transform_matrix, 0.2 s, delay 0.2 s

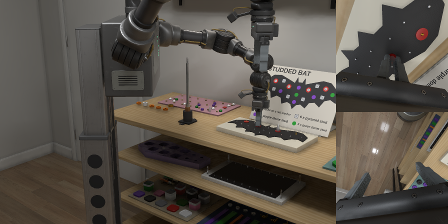R 477 -416 451, 0 0 -100, 0 100 0, 110. L 583 241 46, 0 0 -100, 34 94 0, 13. Base. Camera 286 -1647 679, -6 95 -29, 100 6 -2
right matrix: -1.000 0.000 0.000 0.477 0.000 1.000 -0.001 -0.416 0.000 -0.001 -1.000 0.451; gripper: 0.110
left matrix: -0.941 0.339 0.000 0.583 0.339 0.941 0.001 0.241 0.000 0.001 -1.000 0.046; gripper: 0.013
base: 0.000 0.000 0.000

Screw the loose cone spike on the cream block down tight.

right matrix: -1.000 0.001 0.000 0.477 0.001 1.000 0.000 -0.416 0.000 0.000 -1.000 0.450
left matrix: -0.368 0.930 0.001 0.582 0.930 0.368 0.000 0.242 0.000 0.001 -1.000 0.045; gripper: 0.000
